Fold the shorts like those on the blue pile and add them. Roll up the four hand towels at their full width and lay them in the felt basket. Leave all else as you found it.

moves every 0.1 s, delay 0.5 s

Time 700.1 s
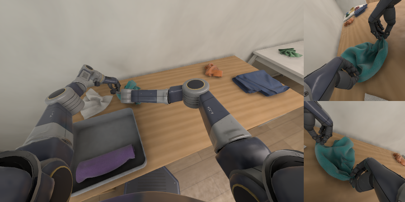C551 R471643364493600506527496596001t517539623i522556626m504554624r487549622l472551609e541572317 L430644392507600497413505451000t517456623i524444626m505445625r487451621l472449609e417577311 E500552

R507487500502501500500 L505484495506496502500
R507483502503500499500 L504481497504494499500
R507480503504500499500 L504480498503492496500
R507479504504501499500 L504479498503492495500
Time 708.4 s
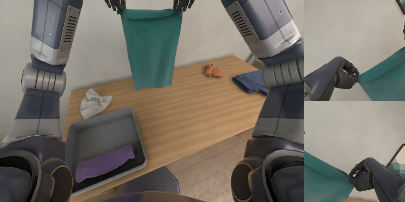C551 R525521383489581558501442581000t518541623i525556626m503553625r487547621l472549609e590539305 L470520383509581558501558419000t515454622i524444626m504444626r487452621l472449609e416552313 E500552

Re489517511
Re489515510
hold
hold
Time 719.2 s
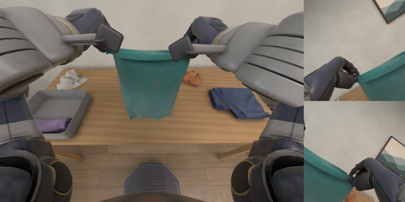C551 R525537328490579561501439579000t518541624i525556626m503552625r487547621l472549609e598542301 L470533328510578561501561421000t514451621i524445626m504444626r487452621l472449609e400543302 E500552

hold
hold
hold
hold
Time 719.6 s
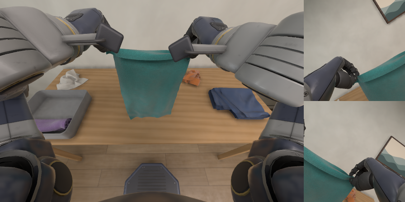C551 R525537328490579561501439579000t518541624i525556626m503552625r487547621l472549609e598542301 L470533328510578561501561421000t514451621i524445626m504444626r487452621l472449609e400543302 E500552

hold
hold
R500506497 L500505497e496501497
R500513496 L500511496e492503495
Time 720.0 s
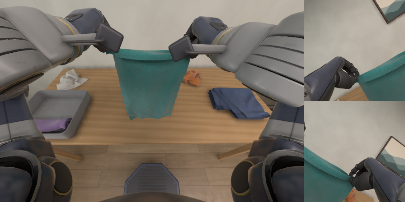C551 R525537328490579561501439579000t518541624i525556626m503552625r487547621l472549609e598542301 L470533328510578561501561421000t514451621i524445626m504444626r487452621l472449609e400543302 E500552

R501515496e507504495 L499513496e494505495
R501515496e508502494 L500513496e496507498
R500515496e505504496 L500512496e495504497
R500515498e506502495 L500512497e493503494
R500513504e509503493 L500511504e489502490
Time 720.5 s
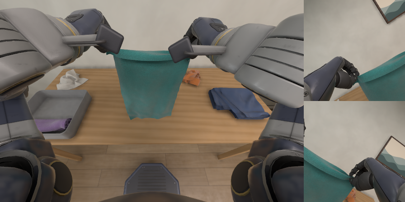C551 R525537328490579561501439579000t518541624i525556626m503552625r487547621l472549609e598543301 L470533328510578561501561421000t514451621i524445626m504444626r487452621l472449609e399543301 E500552

R501509511e511503491 L500509512e489504489
R501508516e509505492 L499508516e490505489
R501508517e507508495 L499508516e493507492
R500508516 L500507516e495508496
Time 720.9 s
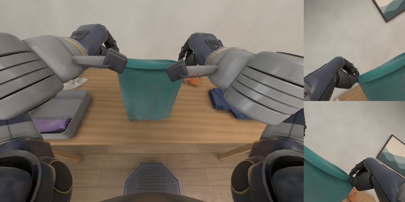C551 R525545327490579561501439579000t518541624i525556626m503552625r487547621l472549609e601544299 L470540327510578561501562421000t514451621i524445626m504444626r487452621l472449609e397545300 E500552

R500508516 L500507516
R501508516 L499508516
R501508516 L499508516
R500509514 L499508514
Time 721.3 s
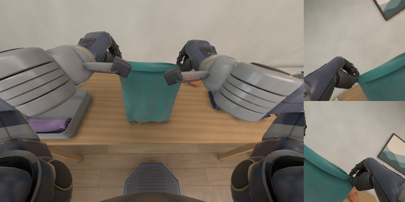C551 R525550332490579561501439579000t518541624i525556626m503552625r487547621l472549609e604545296 L470545332510579561501561421000t514451621i524445626m504444626r487452621l472449609e393546296 E500552

R500509513 L500509512
R500509512e503506498 L500509512
R501509512 L500508512e500515502
R501509512 L499508512
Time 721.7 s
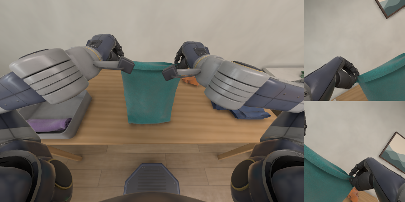C551 R525554339489579561501439579000t518541624i525556626m503552625r487547621l472549609e606550295 L470548339510579561501561421000t514451621i524445626m504444626r487452621l472449609e391550295 E500552

R501508511 L500508511
R500505506 L499505506
L500501501
R501499499
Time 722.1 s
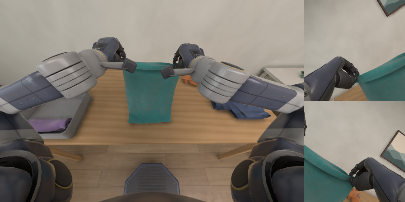C551 R525558345489579561501439579000t518541624i525556626m503552625r487547621l472549609e607553295 L470553345510579561501561421000t514451621i524445626m504444626r487452621l472449609e390555295 E500552

R501499499
R501500500 L499500500
R500508508 L499508508
R500517518 L499517517
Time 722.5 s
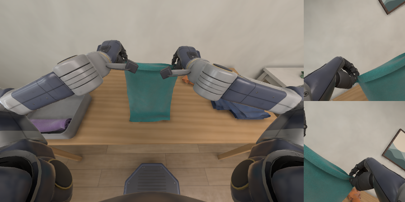C551 R525562350489579561501439579000t518541624i525556626m503552625r487547621l472549609e607556294 L470557350510579561501561421000t514451621i524445626m504444626r487452621l472449609e391559295 E500552

R500522523e500512499 L500522523499500500500
R500523524e499513500 L500523524
R501523523500500499500e498514501 L500523522
R501523522499500499500e496514502 L499522522
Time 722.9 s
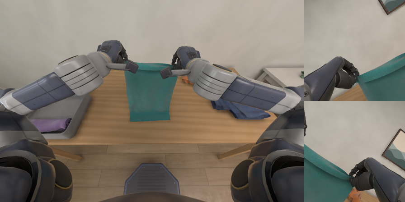C551 R525562350489579561501439579000t518541624i525556626m503552625r487547621l472549609e607557295 L470557350510578561501561421000t514451621i524445626m504444626r487452621l472449609e391560295 E500552

R500522522e496514502 L499522522499500500500
R500522522e496514502 L499523522
R501523523500500500500e496513502 L500523523
R501523523e496513502 L500522523
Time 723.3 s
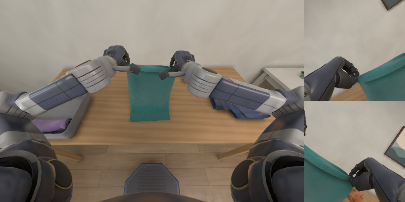C551 R525570359490579561501439579000t518541624i525556626m503552625r487547621l472549609e607562294 L470565359510579560501560420000t514451621i524445626m504444626r487452621l472449609e391566295 E500552

R500522523499500500500e493512504 L500522523
R500522523e493512504 L499522523499500499500
R501523523e493511504 L499522523
R501521521 L500522521500500500500
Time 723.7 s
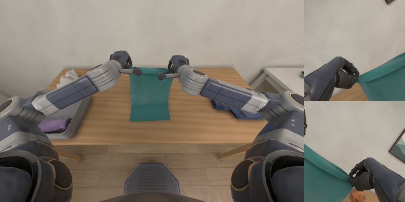C551 R525581370490580560501440580000t518541624i525556626m503552625r487547621l472549609e605568295 L470575369510580559501559420000t514451621i524445626m504444626r487452621l472449609e392572295 E500552

R500513513500500500500 L500514513
R501505504
hold
hold
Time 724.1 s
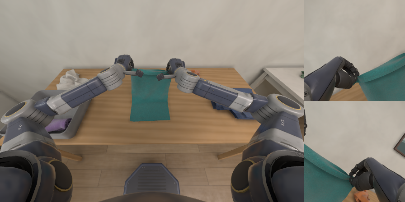C551 R525591380490581558501441581000t518541624i525556626m503552625r487547621l472549609e603573297 L470585380510580559501559419000t514451621i524445626m504444626r487452621l472449609e394577295 E500552

L499499499
R500499499
R500499498 L499500498 B502500500
R500499496 L500499495e499497500 B504500500
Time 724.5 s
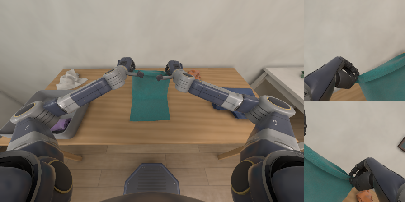C551 R525597386490581558501442581000t518541624i525556626m503552625r487547621l472549609e601576298 L470592386510581558501559419000t514451621i524445626m504444626r487452621l472449609e397580296 E500552

R501499494 L500499494 B505500500
R501500492 L500499493 B506500500
R501500490 L500499490 B508500500
R501499489 L499499489 B510500500
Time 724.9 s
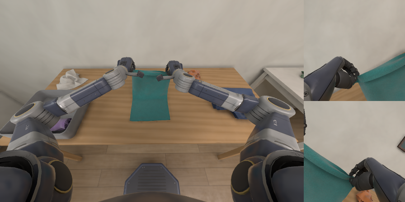C551 R525597386490581558501442581000t518541624i525556626m503552625r487547621l472549609e601576298 L470592386510580558501559419000t514451621i524445626m504444626r487452621l472449609e397580296 E500552

R501500489 L499500489 B511500500
R500500488e503499497 L500500487 B512500500
R501500486e504499496 L500499486 B514500500
R501499484e504500496 L500499484 B515500500
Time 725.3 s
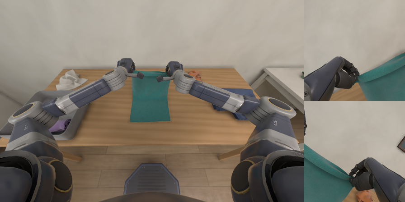C551 R525597384490581558501441581000t518541624i525556626m503552625r487547621l472549609e601576297 L470592384510580558501559419000t514451621i524445626m504444626r487452621l472449609e396580296 E500552

R500500484 L500500484 B515500500
R501499484 L500499484 B515500500
R501499483 L500499483e496499496 B516500501
R501500482 L500499483 B516500501
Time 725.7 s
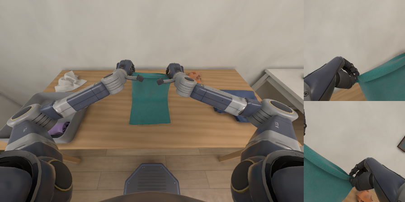C551 R525597379490581558501441581000t518541624i525556626m503552625r487547621l472549609e603577295 L470592379510580559501559419000t514451621i524445626m504444626r487452621l472449609e395581294 E500552

R500500483 L500499483 B516500500
R501500484 L501500483 B516500500
R501499483e503499496 L500500483 B516500500
R501499484e502499497 L500499484 B515500500
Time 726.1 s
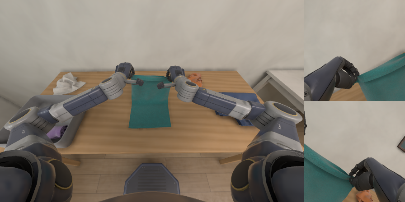C551 R526597373490581558501441581000t518541624i525556626m503552625r487547621l472549609e605578293 L470592373510580559501559419000t514451621i524445626m504444626r487452621l472449609e393583291 E500552

R501499485e503501496 L500499485 B515500500
R501500485e501501497 L500499485 B514500500
R500500486 L500499486 B513500500
R500500487 L500500488 B511500500
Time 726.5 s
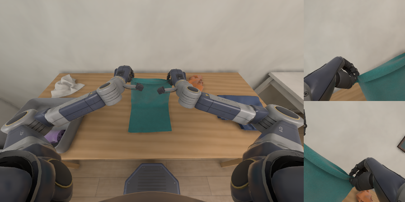C551 R526597366490581558501441581000t518541624i525556626m503552625r487547621l472549609e606580291 L470592366510580559501559419000t514451621i524445626m504444626r487452621l472449609e392584289 E500552

R501499488 L500499489 B510500500
R501499490 L500499489e499498499 B509500500
R501500492 L500499491 B508500500
R500500493 L500499494 B506500500
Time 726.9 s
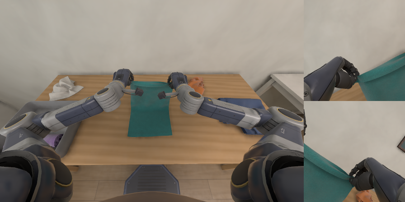C551 R526597359490581558501441581000t518541624i525556626m503552625r487547621l472549609e608580289 L470592359510580559501559419000t514451621i524445626m504444626r487452621l472449609e391585288 E500552

R500499495 L500499495 B504500501
R500499496 L500499496 B503500501
L499499497
hold
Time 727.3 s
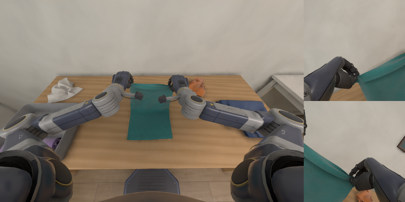C551 R526597355490581558501441581000t518541624i525556626m503552625r487547621l472549609e608581288 L471592355510580559501559419000t514451621i524445626m504444626r487452621l472449609e390585287 E500552

L500500499
hold
hold
hold
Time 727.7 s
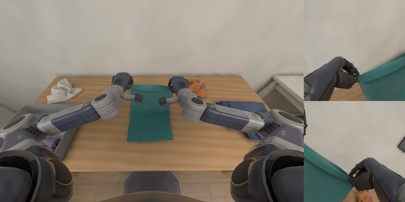C551 R526597353490581558501441581000t518541624i525556626m503552625r487547621l472549609e608581287 L471592353510580559501559419000t514451621i524445626m504444626r487452621l472449609e390585286 E500552

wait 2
R499507507 L499507507
R499515515 L498515515
R499518519 L498518519
R498518519e495506503 L498517519
R499517519e495505503 L498517518
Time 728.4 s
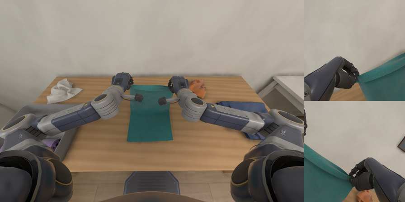C551 R526597353490581558501442581000t518541624i525556626m503552625r487547621l472549609e608581287 L471592353510580558501559419000t514451621i524445626m504444626r487452621l472449609e390585286 E500552

R499517518e494506503 L497517518
R498518518e493506504 L497517518
R499519519e493507504 L498518518
R500520520e492508504 L499520520
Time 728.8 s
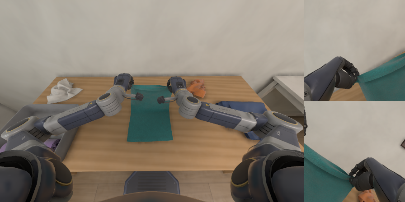C551 R525602358490581558501442581000t518541624i525556626m503552625r487547621l472549609e607584288 L470597359510581558501559419000t514451621i524445626m504444626r487452621l472449609e391588285 E500552

R500523521e491509504 L500522521
R501524522e490509504 L500524522
R501525521e489509505 L500524522
R501525521e489509505 L500525521
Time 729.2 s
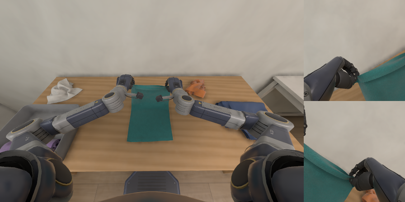C551 R525611368490581558501442581000t518541624i525556626m503552625r487547621l472549609e604586289 L469606368510581558501559419000t514451621i524445626m504444626r487452621l472449609e392591285 E500552

R500525521e487510505 L499524521
R501525520501501500500e486512504 L500525520501500500500
R501525519502501500500e486513503 L500526519502500500500
R501526519503500500500e485513503 L500527519503500500500
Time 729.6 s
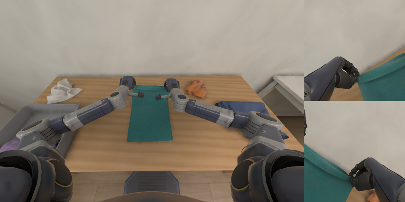C551 R525621378490581558501442581000t518541624i525556626m503552625r487547621l472549609e601590291 L469616378510581558501558419000t514451621i524445626m504444626r487452621l472449609e395594286 E500552

R501524517503500500500e485512503 L500525517
R501515510 L499515510502500500500
hold
R501499499 L500499499
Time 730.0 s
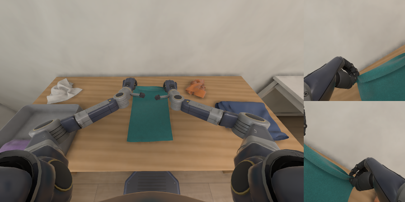C551 R525632387490580559502441581000t518541624i525556626m503552625r487547621l472549609e596594293 L469628387510580559501559419000t514451621i524445626m504444626r487452621l472449609e400598288 E500552

hold
hold
R501503502502500500500 L500504499501500500500
R500508504503500500500 L500511499503500499500
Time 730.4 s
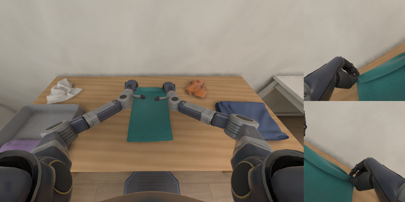C551 R525641393490579561501439579000t518541624i525556626m503552625r487547621l472549609e590599293 L469636393510579561501561421000t514451621i524445626m504444626r487452621l472449609e405603288 E500552

R500511505504501501500 L499515499505499499500
R500511504505501501500 L499515499505499500500e510514492
R500509501505500500500 L500514497504500500500e508510494
R501507498504500500500 L500512495504500500500
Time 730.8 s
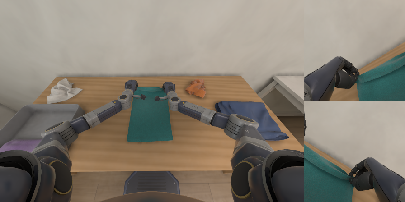C551 R525641393490578561502438579000t518541624i525556626m503552625r487547621l472549609e590599294 L469636394510578561501562421000t514451621i524445626m504444626r487452621l472449609e406603289 E500552

R501507496504500500500 L500510494504500500500
R500506496504500500500 L500509493503500500500
R500504497 L499506495502499500500
hold
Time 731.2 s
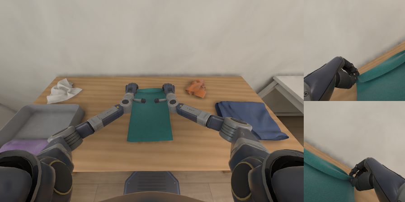C551 R525645396490574566503434575000t518541624i525556627m503552625r487547621l472549609e587603292 L469643394510574566502566425000t514451621i524445626m504444626r487452621l472449609e409609285 E500552

L500500499
hold
hold
R500498500499500500500t500522490i495483493m502493496r500501501l500501500 L500498499499500500500t504486493i496514494m501508496r500499500l500499500
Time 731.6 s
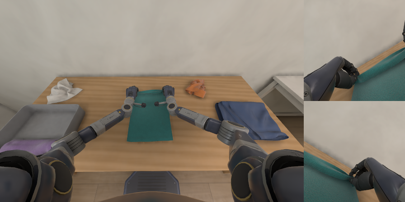C551 R525648395490571570503430571000t518541624i525556627m503552625r487547621l472549609e585606290 L469647392510571570502570428000t514451621i524445626m504444626r487452621l472449609e411614281 E500552

R500497500496500500500t498511496i496490496m501497498r500504501l500504500 L500497500496501500500t502497499i497507497m500505498r500495500l500496500
R500497500493500499500t497497500i496500498m501505499r500511501l499512501 L500497501493501500500t501511503i498498499m500499499r500492500l500492500
R501497501491500499500t497494501i497502499m500506500r500510500l500510500 L500497501491501500500t502514503i498496499m500498499r500492500
R500497500490499500500t497493501i497501498m501506500 L500498500490501501500t503514503i498497499m501496499r500493500l500494500
R499498499489498500500t498495501r500503500l501503499 L501498499489501501500t501507501m500498500
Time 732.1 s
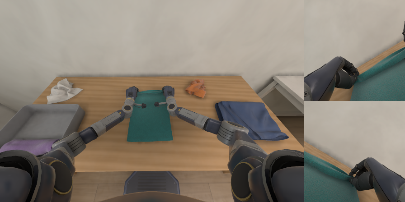C551 R525649395490571570503430571000t518541624i525556627m503552625r487547621l472549609e585607290 L469648391510571570502570429000t514451621i524445626m504444626r487452621l472449609e412614280 E500552

R500498500488499499500t499496500i500502500m500503500r500504500l500504500e504477516 L501498499488501500500t500504501i499497501m500497501r500496500l500495500
R499498500486499499500t500498500m500501500r500503500l500503500 L500498500486501500500r500497500
R499497499485498499500t500497500i500503501m500503500r500504500l500504500 L500497500485502501500t499503500i500496500m500496500r500496500l500496500
R500497499486498499500t500499500i500502500m500501500r500502500l500502500 L500496499485502501500t499500500i500499500m500499500r500499500l500499500e495463525
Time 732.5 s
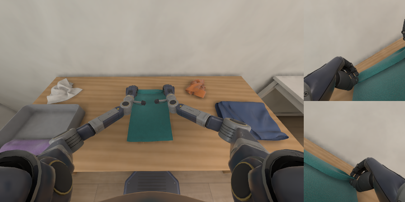C551 R525648395491578562502438579006t516537624i521558626m504558625r487557622l472559610e586604292 L469647392510578561501562421004t515461624i522443625m504443625r487444621l472442609e410611283 E500552

R500496499487499499500t500497500i500504500m500504500r500504500l500504500 L500496498486501501500t500503500i500496500m500496500r500496500l500497500e498466522
R500496499488499500500t500499500i500501500m500501500r500501500l500501500 L500496499488501501500t500501500i500499500m500499500r500499500l500499500e501471518
R501494500489499500500t500497500i500503500m500503500r500503500l500503500 L500495500489501500500t500503500i500497500m500497500r500497500l500496500e503474516
R500493501490500499500t500499500i500501500m500501500r500501500l500501500 L500493501490501500500t500501500i500499500m500499500r500499500l500499500e504477514
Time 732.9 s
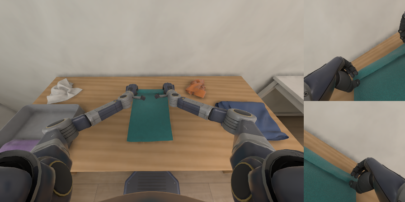C551 R525648395490589545500455589013t515533624i521560625m504561625r487561622l472563609e588595298 L469647392510589545499545411013t515467625i521440626m504440626r487439621l472437609e406601291 E500552

R500492501491500499500t500497500i500503500m500502500r500503500l500502500 L500492501491500500500t500503500i500497500m500497500r500497500l500497500e506479513
R500491501491499500500t501499500i500501500r500501500e492479510 L500492501492500500500t500501500i500499500m500499500r500499500l500499500
R500491502492499500500t501497500i500503500m500502500r500502500l500502500e492482508 L501492501493501501500t500503500i500498500m500497500r500498500l500498500
R500492502493500500500e491488507 L500492502493501501500
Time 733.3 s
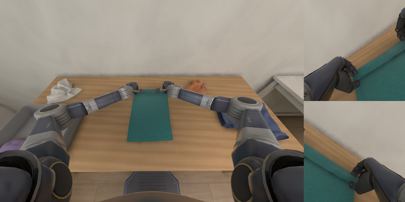C551 R525647394490596527498472596018t515531624i521563625m504564625r487564622l472566609e588583305 L469646391510596527497527404018t515469625i521437625m504437625r487436621l472434609e405587300 E500552

R499494500495500500500e493493505 L501493501495501500500
R500497499
hold
hold
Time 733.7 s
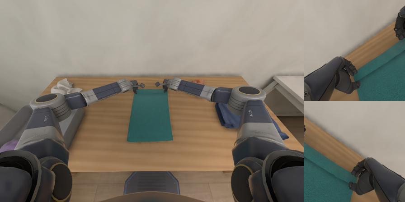C551 R525644394491598515497485599022t515528624i521565625m504565625r487566622l472568609e586573309 L469643391510598515496515401022t515472625i521434625m504435625r487434621l472432609e406578305 E500552

hold
hold
R500499499
hold
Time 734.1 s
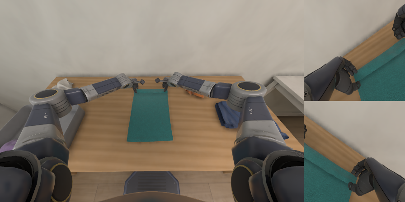C551 R525642395491599508496492600026t515526624i521567625m504567625r487567622l472569609e584569311 L469641392509599508495508400026t515474625i521433626m504432625r487433621l472431609e408574307 E500552

hold
R497502507498499500500m500501500r500501500l500501500 L502504510497500500500i500499500r500499500l500499500
R495506515496499500500 L505508521495500500500
R494509518495500500500 L507509525495500501500
R494509517495500500500t500501500m500499500r500499500l500499500 L506509523496501501500t500499500i500501500m500501500r500501500l500501500
R496510509495500499500i500499500 L504510513496501500500
R499511502496500499500i500499500m500499500r500498500l500498500 L501512503496500500500r500502500l500502500
R500512499496499500500t500505499i500497500m500499500 L500513498496500500500t501494499i500503500m500502500
R500512498495499500500t500501500i500499500 L500512498495500500500t500499500i500501500
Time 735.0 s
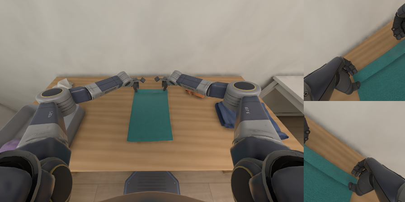C551 R523643399491599505495495600026t515526624i521567625m504567625r487568622l472570609e579571313 L470643397509599504495504400026t515474625i521433626m504432625r487432621l472430609e413575310 E500552

R500508498496500500500t500505499i500498499m500498499r500495500l501495500 L500508499496500501500
Rt500499500i500499500m500499500r500499500l501500500
Ri500500501
Rt500498501i500501501l500502500
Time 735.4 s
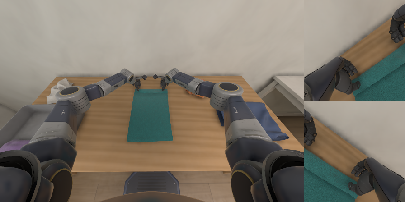C551 R522648403492600497495503600024t515527624i521567625m504567625r487567622l472569609e570574314 L472648402509600496494497400025t515473625i521434626m504433625r487433621l472431609e424577313 E500552

Rt500499501i500498500m500498500r500499500l500499500 Lt500499500i500502500m500502500r500502500l501502500
Rt500502500i500497499m500499500r500494500l500493500 Lt501497499i500503499r500507500l501506500
R500500498t500501500m500498500r500497500l500498500 L500501497500500500500t500499500i500502500r500501500l500503500
R500500497499500500500t500502500i500498500r500495500l500495500 L500501497499500500500t501498500i500502500r500505500l500505500
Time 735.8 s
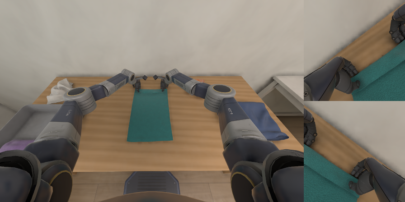C551 R522652403491599491495509599020t515530624i521565625m504565625r487563622l473565609e566577315 L472652403508599491494491401021t515471624i521435626m504435625r487434621l472432609e428579314 E500552

Rt501508498i500495499m500498499 L500501497t501492498i500504499m500502499
R500500497499500500500t501514496i500492498m500496499l500496500 L500501497499500500500t502486496i500508498m500504499r500505500l500504500
R500500497499500500500t502516495i500492497m500496498r500498499 L500501497499500500500t502484495i500508497m500505498
R500500498498500500500i500494498m500496499l500498500 L500500498499500500500
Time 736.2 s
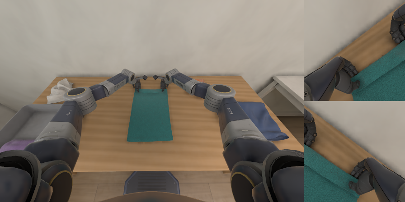C551 R522652403491599491495508599019t515530624i521564625m504564625r487563622l473566609e566577315 L472652403508599491494491401019t515470624i521436625m504436625r487436621l473434610e428579314 E500552

Ri500494498r500498500 L500500498498500500500i500504499m500503499r500502500l500502500
R501499498499500499500t500508497
R501499498m500498500l500499500
Rt500508497i499493498r500499500l500499500 Lt501491497i500505498
